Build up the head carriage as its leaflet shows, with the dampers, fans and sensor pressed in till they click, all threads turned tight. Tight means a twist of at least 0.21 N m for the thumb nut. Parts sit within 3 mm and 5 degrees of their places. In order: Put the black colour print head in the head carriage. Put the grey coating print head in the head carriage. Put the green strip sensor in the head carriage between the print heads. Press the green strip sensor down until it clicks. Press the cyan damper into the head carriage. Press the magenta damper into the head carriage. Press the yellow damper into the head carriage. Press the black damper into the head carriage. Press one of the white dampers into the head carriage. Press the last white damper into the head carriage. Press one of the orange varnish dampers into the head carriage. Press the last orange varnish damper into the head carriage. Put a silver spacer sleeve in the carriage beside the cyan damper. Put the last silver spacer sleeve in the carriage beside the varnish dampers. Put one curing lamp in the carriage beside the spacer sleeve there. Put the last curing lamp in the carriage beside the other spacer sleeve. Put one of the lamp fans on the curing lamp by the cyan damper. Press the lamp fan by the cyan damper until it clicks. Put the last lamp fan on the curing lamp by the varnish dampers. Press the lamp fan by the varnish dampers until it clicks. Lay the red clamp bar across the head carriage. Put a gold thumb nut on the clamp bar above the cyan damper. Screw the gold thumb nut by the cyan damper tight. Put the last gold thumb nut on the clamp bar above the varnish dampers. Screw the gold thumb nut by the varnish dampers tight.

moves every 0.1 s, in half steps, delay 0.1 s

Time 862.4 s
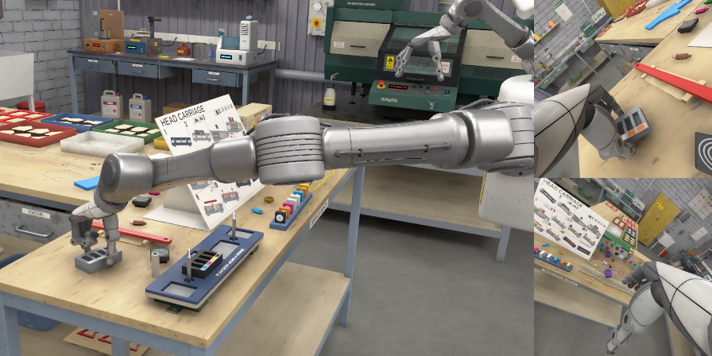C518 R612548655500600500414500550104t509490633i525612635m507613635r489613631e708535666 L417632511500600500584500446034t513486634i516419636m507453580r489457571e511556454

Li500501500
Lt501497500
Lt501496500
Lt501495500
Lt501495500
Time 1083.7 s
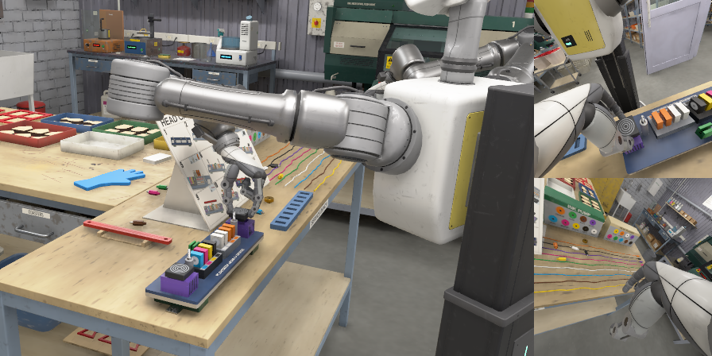C518 R584589667500600500453500588043t512510634i517592635m507547580r489544571e684522632 L490616541491595469405501531021t514476634i516426635m507451568r489453560e444542492

L500510496t498477494
L500510498t498477494
L502510498t498477494
L502508498t498477494
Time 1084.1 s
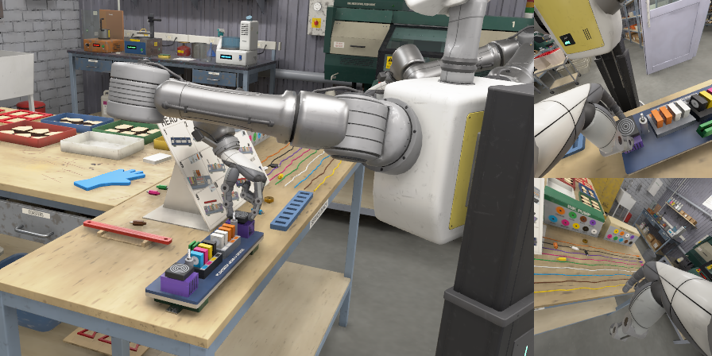C518 R584589667500600500453500588043t512510634i517592635m507547580r489544571e684522632 L490618541491595469405501531021t514476634i516426635m507451568r489453560e444543492

L500498498t498477494
Lt497477494
L500500498t497477494
Lt497477494i504524493
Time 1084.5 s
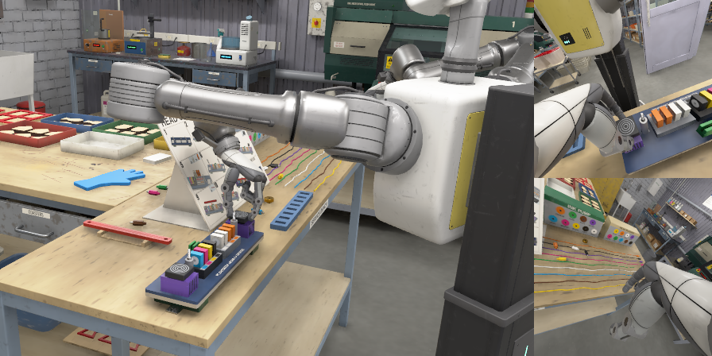C518 R584589667500600500453500588043t512510634i517592635m507547580r489544571e684522632 L490618541491595469405501531021t514476634i516426635m507451568r489453560e444543492

Lt497477494
Lt497477494
Lt497479495i502521494
Lt499490498i501510498
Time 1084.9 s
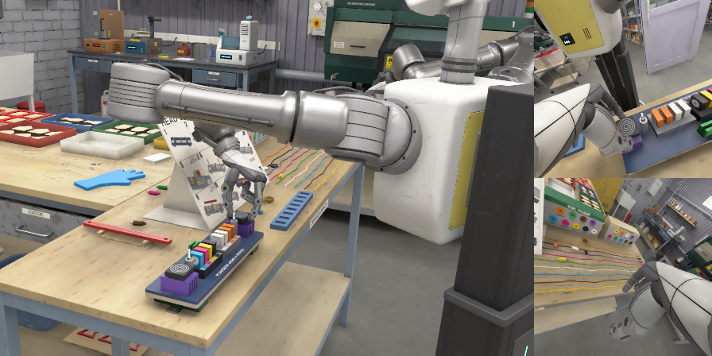C518 R584589667500600500453500588043t512510634i517592635m507547580r489544571e684522632 L490618541491595469405501531021t514476634i517426635m507451568r489453560e444543492

L500498498t500501500i500499500
hold
hold
Lt500501500i500500499
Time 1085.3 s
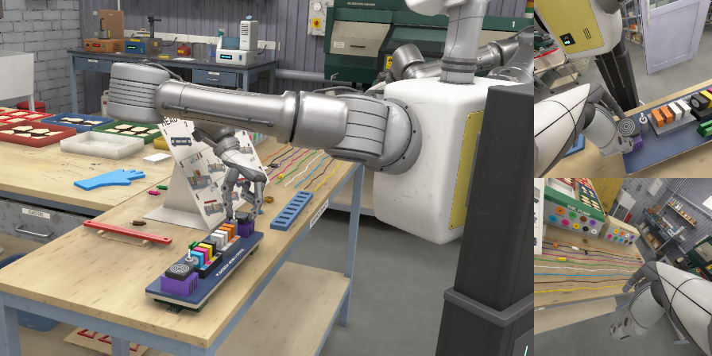C518 R584589667500600500453500588043t512510634i517592635m507547580r489544571e684522632 L490618541491595469405501531024t514478634i517424636m507451568r489453560e444543492

Lt500502500i500499500
Lt499505500i500493500m500501502r500501502
L500496496t499505500i500492500m500501506r500502505
L500490496t500503500i500494500r500501505
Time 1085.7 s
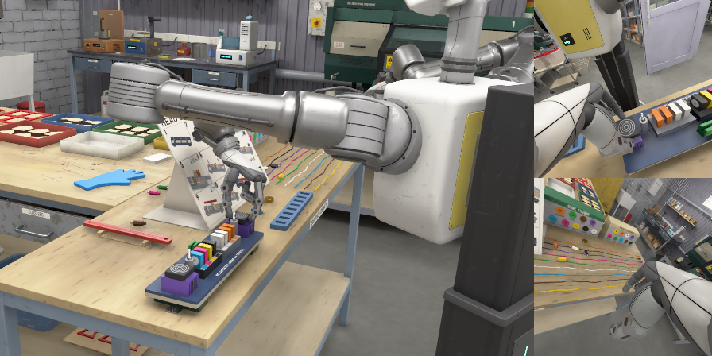C518 R584589667500600500453500588043t512510634i517592635m507547580r489544571e684522632 L490618541491595469405501531029t513481634i517420635m507452569r489454561e444543492

L500480498502500500500m500500506r500501506
L500478496512500497500t500499500m500500506r500501506
L502480494522500493500m500500506
L513488485526500491500m499501504r500501503
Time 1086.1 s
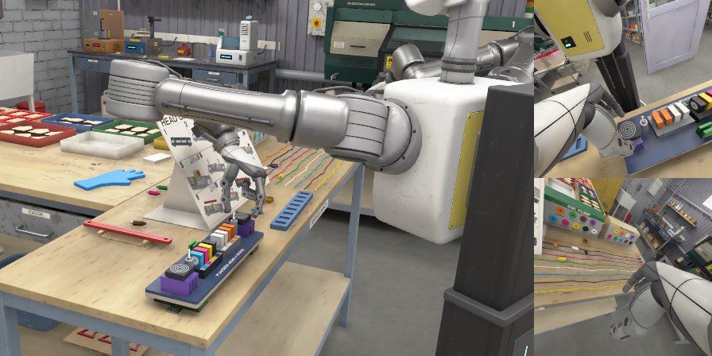C518 R584589668500600500453500588043t512510634i517592635m507547580r489544571e684522632 L490614541492596474405501531032t513483634i517416635m507452577r489455569e444541486

L527494479528500491500r500501502
L535498478528498491500m500500501
L533500478528500491500
L523504485518500495500
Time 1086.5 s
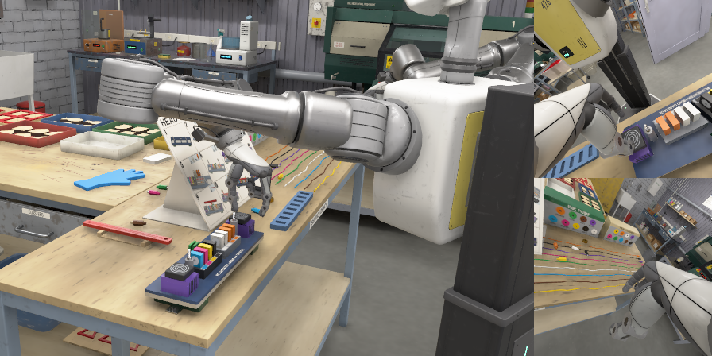C518 R584589667500600500453500588043t512510634i517592635m507547580r489544571e684522632 L495613539498600494405500531032t513482634i517416635m507453580r489457571e445539474

L508510492
L502514496
L502516496500500498500
L504520494
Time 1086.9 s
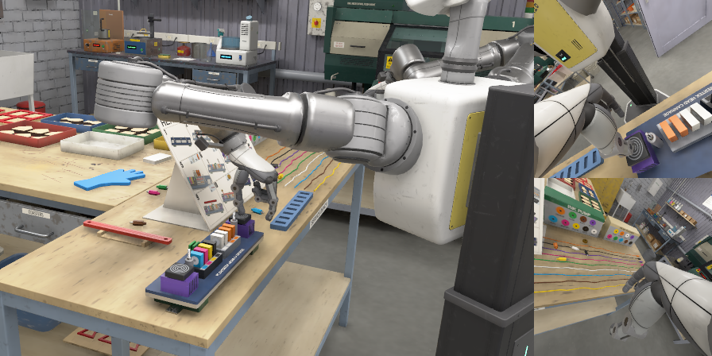C518 R584589667500600500453500588043t512510634i517592635m507547580r489544571e684522632 L497615538499600500405499531032t513482634i517416635m507453580r489457571e445540472

L504526492
L504534492
L502538492t500497501e497514510
L500538492t501495501e497518510
